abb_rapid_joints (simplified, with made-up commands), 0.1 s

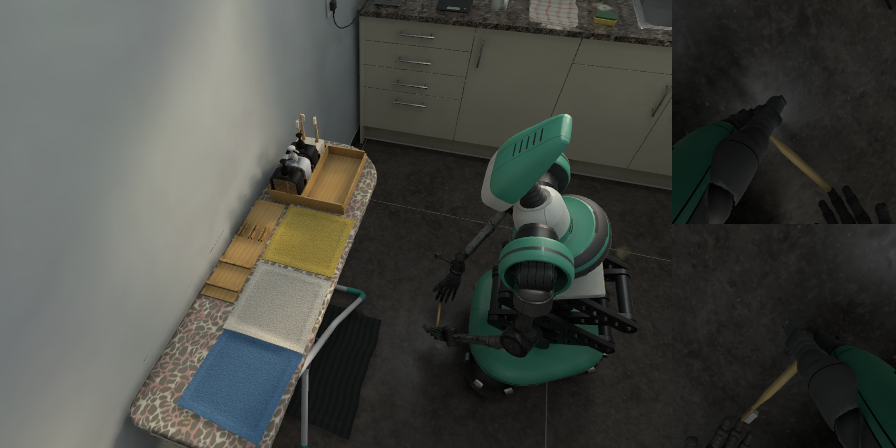R joints 31 26 -58 59 -90 20 -112, 351 -58 166, 5 95 -31, 15 -32 -94, 30, tips 56 104 74, 27 144 97, 4 153 103, -18 145 97, -40 123 85. L joints 18 12 -27 59 67 -33 63, 344 36 168, 6 -95 -30, -16 -30 94, 29, tips 55 -104 75, 26 -141 101, 5 -154 101, -18 -145 97, -40 -123 85. Torso joints 5. Base. Camera 438 1015 1903, 23 -61 -76, -95 -30 -5
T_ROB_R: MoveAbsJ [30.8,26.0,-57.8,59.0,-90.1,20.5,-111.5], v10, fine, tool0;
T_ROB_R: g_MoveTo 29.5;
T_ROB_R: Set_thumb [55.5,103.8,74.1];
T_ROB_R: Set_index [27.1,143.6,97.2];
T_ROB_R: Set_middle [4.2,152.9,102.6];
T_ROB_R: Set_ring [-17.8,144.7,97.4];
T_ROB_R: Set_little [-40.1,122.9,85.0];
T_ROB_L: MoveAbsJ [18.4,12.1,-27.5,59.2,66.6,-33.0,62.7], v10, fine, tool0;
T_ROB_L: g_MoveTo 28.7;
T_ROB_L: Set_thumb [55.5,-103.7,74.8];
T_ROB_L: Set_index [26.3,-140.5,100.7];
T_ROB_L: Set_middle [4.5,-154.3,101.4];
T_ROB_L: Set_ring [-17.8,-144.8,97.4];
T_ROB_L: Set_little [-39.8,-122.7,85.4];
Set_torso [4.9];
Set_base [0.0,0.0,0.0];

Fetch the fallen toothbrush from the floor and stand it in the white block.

T_ROB_R: MoveAbsJ [29.5,29.2,-56.9,65.0,-88.7,20.9,-112.4], v300, fine, tool0;
T_ROB_R: g_MoveTo 14.5;
T_ROB_R: Set_thumb [55.4,103.7,74.2];
T_ROB_R: Set_index [26.8,143.3,97.7];
T_ROB_R: Set_middle [4.1,144.3,111.2];
T_ROB_R: Set_little [-40.0,122.6,85.3];
T_ROB_L: MoveAbsJ [16.1,14.1,-27.1,65.5,66.8,-34.2,63.7], v300, fine, tool0;
T_ROB_L: g_MoveTo 24.3;
T_ROB_L: Set_thumb [55.2,-103.3,75.3];
T_ROB_L: Set_index [26.6,-143.5,96.7];
T_ROB_L: Set_middle [4.7,-146.0,111.0];
T_ROB_L: Set_ring [-17.9,-144.6,97.8];
T_ROB_L: Set_little [-39.9,-122.7,85.3];
Set_base [-0.2,0.0,0.0];
